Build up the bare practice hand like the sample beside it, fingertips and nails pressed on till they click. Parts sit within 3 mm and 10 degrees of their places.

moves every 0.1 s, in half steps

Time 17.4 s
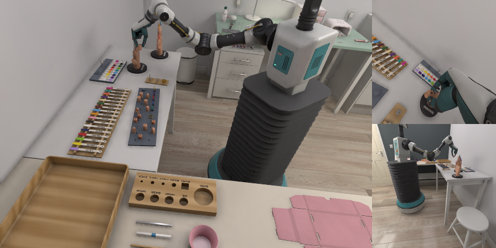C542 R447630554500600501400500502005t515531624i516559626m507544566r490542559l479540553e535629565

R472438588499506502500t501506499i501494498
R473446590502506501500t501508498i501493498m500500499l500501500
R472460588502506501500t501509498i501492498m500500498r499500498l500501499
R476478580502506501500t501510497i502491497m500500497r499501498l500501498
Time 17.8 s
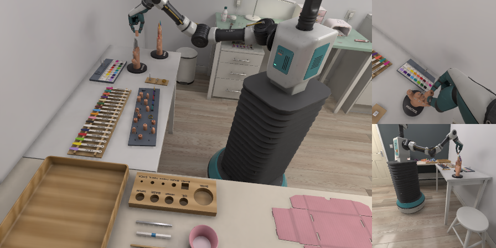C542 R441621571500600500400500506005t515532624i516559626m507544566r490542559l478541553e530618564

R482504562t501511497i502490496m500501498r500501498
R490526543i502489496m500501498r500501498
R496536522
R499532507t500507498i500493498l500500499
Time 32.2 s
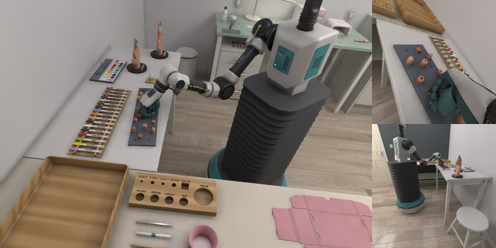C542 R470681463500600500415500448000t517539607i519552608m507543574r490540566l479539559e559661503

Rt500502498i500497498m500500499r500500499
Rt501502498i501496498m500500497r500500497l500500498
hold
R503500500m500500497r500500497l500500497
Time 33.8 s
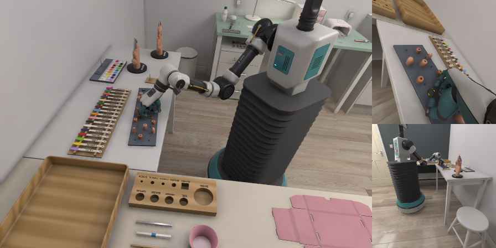C542 R470680463500600500415500448018t517523606i517570608m506543574r490540568l478539560e559660503

R501476498
R503482500
R503490500
hold
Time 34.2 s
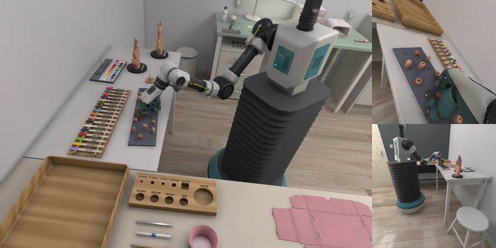C542 R470677463500600500415500448018t517523606i517570608m506543574r490540567l478539560e558659502

hold
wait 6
R503478500
R503460500
R501464498500500500500
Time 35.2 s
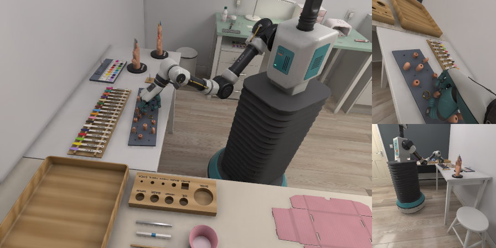C542 R470672463499600500415499448018t517523606i517570608m506543574r490540567l478539560e557659502

hold
hold
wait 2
Rt501498504i499504506
Rt501489514i498515515
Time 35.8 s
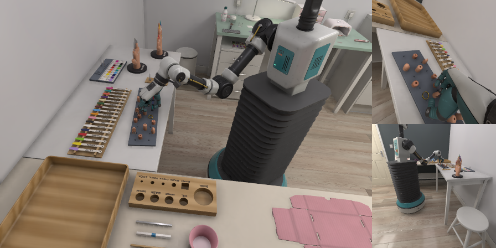C542 R470672463500600500415500448021t517522609i516573612m506543574r490540567l478539560e556658501

R503496500t502476517i498527516
Rt498469511i500529508
Rt498476503
Rt497488500
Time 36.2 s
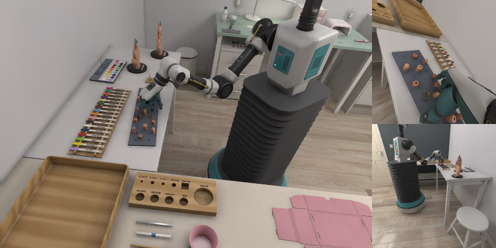C542 R470672463500600500415500448069t516490623i515605624m506543574r490540567l478539560e556658501

Rt499496499
Ri500501500
hold
hold
R502490501500488500500t499516502i499490502
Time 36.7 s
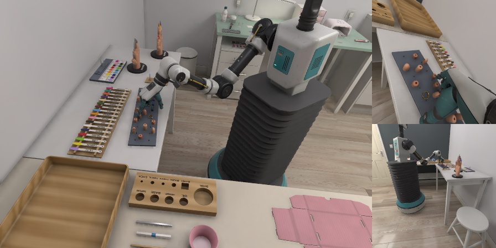C542 R470672463500600500415500448071t516488623i515605624m506543574r490540567l478539560e556658501

R499484502500472500500t499518502i499488502
R494480505500456500500t500516501i500488501
R491482505500442500500t500511500
R488482509500434500500t500513500
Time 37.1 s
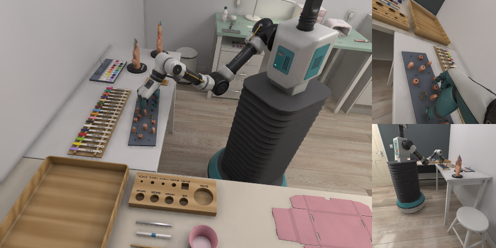C542 R468669464500600501433500426044t515507625i515590627m506543574r490540567l478539560e550655506

R488482509498430499500t500515500i500495499
R487484510498430499500i500491500
R487488510498434499500t500509500i500490500
R488490509500442500500t500507500i500490500
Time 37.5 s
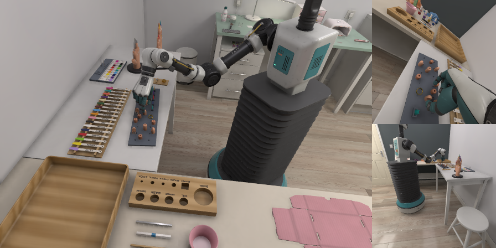C542 R465667466500600500475500403026t515522625i515582626m506543574r490540567l478539560e539645512

R489494507499452502500t500502500i500489500
R491500505499466502500t500503500i500488500
R496506505500480500500t500504499i500495499m500500499r500500499l501500499
R499506502t500502500i500495500m500501500l501500500
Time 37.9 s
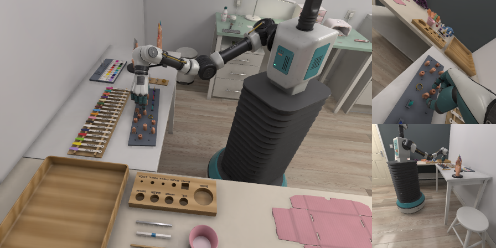C542 R463667467500600500501500400015t515527625i515569626m506543574r490540567l478539559e534637511

R502504501500498500500i500497500m500501500
R503500500t500499500m500500501
hold
hold
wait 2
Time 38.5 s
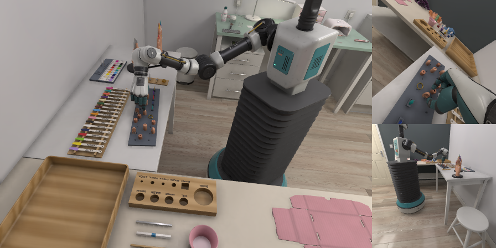C542 R463669467500600500502500400013t515527624i516567626m506544575r490540566l479539559e533637511

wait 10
R503506500
R501518498
R501528498
R501528498
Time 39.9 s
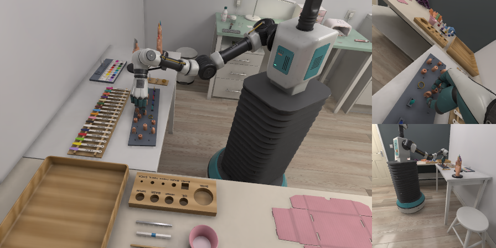C542 R462672467500600500502500400013t515527624i516567626m506544575r490540566l479539559e534637511

R503524500
R504518498t500505500i500494500
R504510498
R503504500i500493499
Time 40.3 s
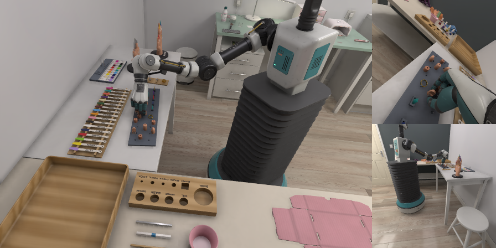C542 R462677467500600500502500400008t515530624i516562626m506544575r490540566l479539559e534638511

Rt500504500i501493500
Rt500499500i500498500
Rt501504498i501495498m500500499
Rt501509497i501492496m500500497r500500497l500500498
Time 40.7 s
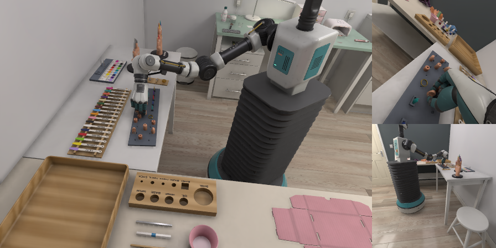C542 R462677467500600500502500400006t515531624i516559626m506544575r490540566l479539559e534638511

Rt501512497i501491497
R504480501m500500497r500500497l501500497
R505462506m500500497r500500497
R502450530500502503500t500505499i501494498m500500497l501501498
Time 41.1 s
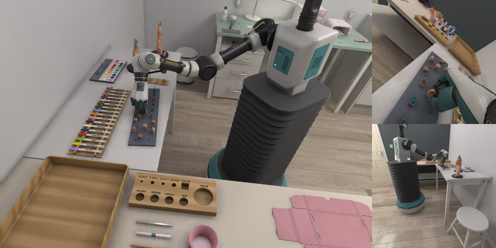C542 R462674467500600500502500400003t515533624i516559626m506544571r490540563l479540556e534638511

R501450557500506500500t500503499i501495498m500500497r500500497l500500498
R499458586500510500500m500500497l500500498
R500466601500514500500m500500497r500501498l500501498
R501478610500514500500t501505499l500501499
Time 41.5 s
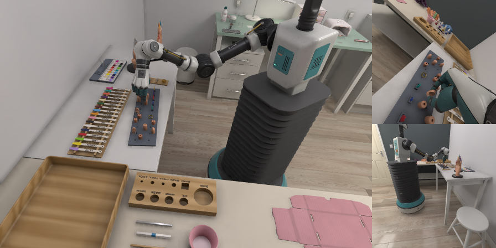C542 R462667480499600500497500400005t515532624i516559625m506544568r490540560l479540554e534641524

R502486611500514497500i500497499r500502499
R501502610500514497500
R500516601500512500500
R501534580500510500500
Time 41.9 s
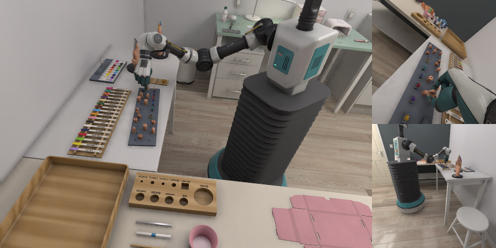C542 R462667505500600500486500401005t515532624i516559625m506544566r490542559l478541553e536643545

R503544551500506500500
R502544524
R501534508
R503520500
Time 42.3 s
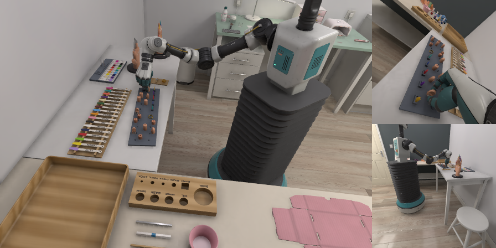C542 R461675512500600500484500401005t515532624i516559625m506544566r490542559l478541553e538645550

R506508499
R503500500500502500500
hold
hold
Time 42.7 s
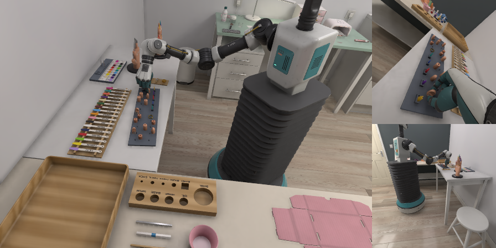C542 R461677512501600500483500401005t515532624i516559625m506544566r490542559l478541553e539645551

hold
R503498500t500502500i500498500
R503500500t500499500i500499500
Rt500498500i500502500
Rt500496500i500504500
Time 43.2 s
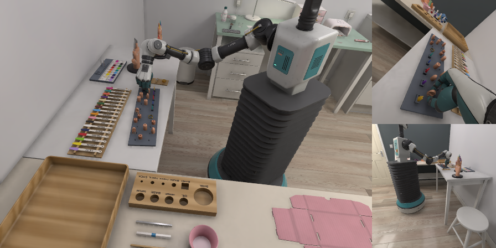C542 R461678512500600500483500401007t515530624i516560625m506544566r490542559l478541553e539645550

Rt500495500i499507500m500500502r500500502l500500501
Rt500497500r500500503l501498503
Rm500500502r500501503
R504494498m500500502r500500502l501498503
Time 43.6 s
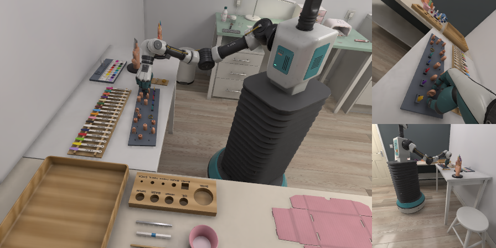C542 R461678512501600500483500401014t515527624i515567625m506544568r490542562l479539556e539646550

R504476498m500500502r500500502l500500502
R503456500m500500502l500500502
R502446501m500500502r500500502
R504452501m500500502l500500502
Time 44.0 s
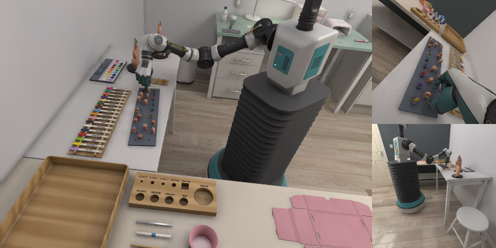C542 R462670512500600500483500402014t515527624i515567626m507544571r490542564l479539558e538644551

R503468500m500500502r500499501
R503484500m500500502r500499501
Rm500500502
Rr500499501
Rm500500501
Rt500496501i500505501
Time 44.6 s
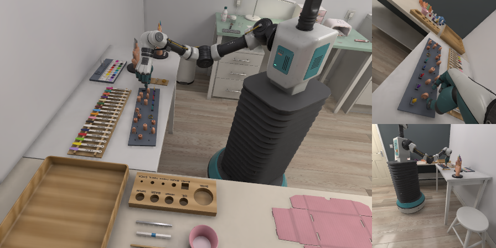C542 R462668512501600500483500401014t515527624i515567626m507544573r490540566l479539560e537643551

Rt500485502i499517502
Rt500472501i500529500
Rt500468498i500531497
Rt500475496i501521496
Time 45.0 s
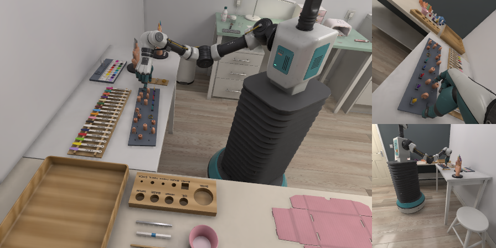C542 R462668512501600500483500401061t515496625i514600625m507544574r490540566l479539560e537643551

hold
hold
hold
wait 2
R504482488500504500500t501516502i500490501
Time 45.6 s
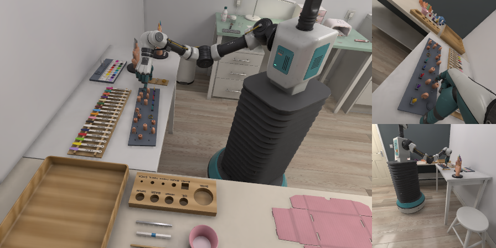C542 R462668512501600500483500401071t515487622i515602625m507544574r490540566l479539560e537643551

R506470476500512500500t501518499i500488501
R510466457502520501500t500516496
R514470440500528500500t500512489i500498498
R515478428500532500500t501511485i500495490
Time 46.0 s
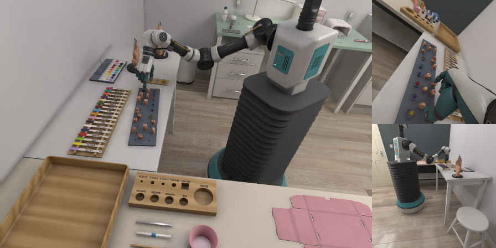C542 R463662505501600500470500405044t515508619i515589626m507544574r490540566l479539560e538645547

R514484430500534500500t501512488i500491485
R516488431502536501500t501512493i501490484
R515490435502536501500i501491490
R515494435500536500500t500503499i500495498
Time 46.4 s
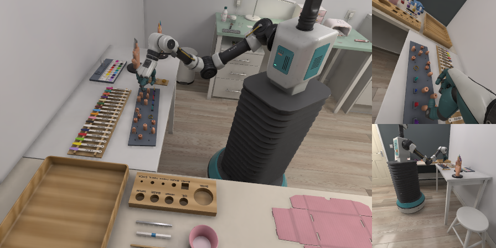C542 R465660491500600500447500415023t517522607i516577609m507544574r490540566l479539560e541651534

R513498434500536500500t500502499i500500501r500500499l500500499
R514500433502536501500t500499500i501495499r499500500l501500500
R516502431502534501500t501500500i500498498r500500501
R514506430502534501500i500497498r500500501
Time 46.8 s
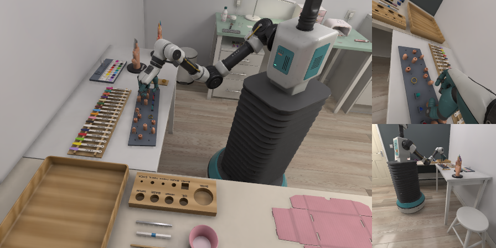C542 R468661477501600500428500431020t517523607i517572608m507544574r490540566l479539560e547655517

R513512431502532501500t500500499i501498499
R514520440502526501500t500503499i501495499m500500498r500500498l500501498
R511524450500520503500t499500500i500499500m499500500r500500499l499500500
R509526469t500503500i500497500m500500499r500500499l500500499
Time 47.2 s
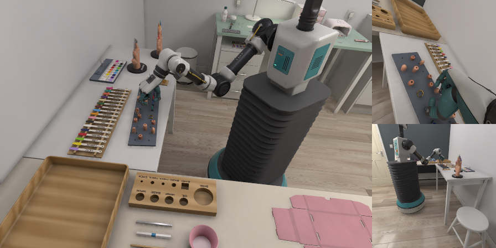C542 R470665465500600500416500446017t517525606i517569607m506544573r490540565l479539559e554656502

R507524485500504500500t500499501i500501501m500500502r500500501l500500501
R502516497
R501508498
R503506500
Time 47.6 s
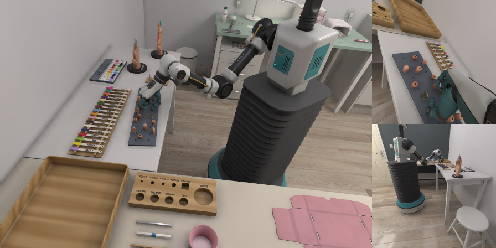C542 R470669463500600500415500448018t517524607i517570608m506544574r490540566l479539559e556657501

R503510500
R503514500
R503516500
R502518501
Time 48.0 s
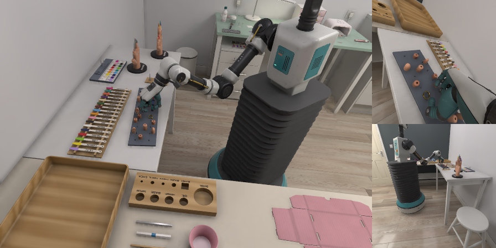C542 R470672463500600500415500448018t517524607i517570608m506544575r490540566l479539560e557658501

R502516501
R503508500
hold
hold
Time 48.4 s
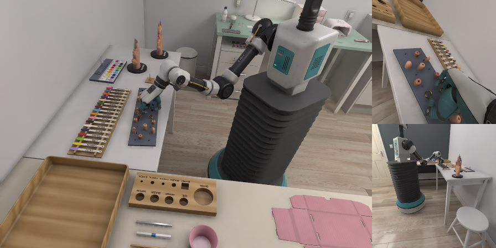C542 R470675463500600500415500448018t517524607i517570608m506544575r490540566l479539560e558659502

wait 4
R500508500
R499520502
R500526503
R502518501
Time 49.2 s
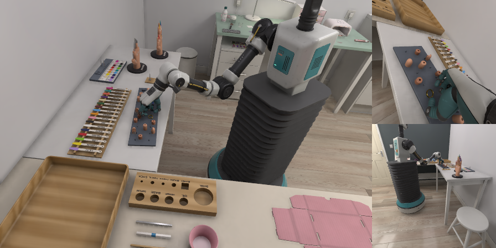C542 R470679463500600500415500448018t517524607i517570608m506544575r490540566l479539560e558660503

R503510500
hold
hold
hold
R503498500
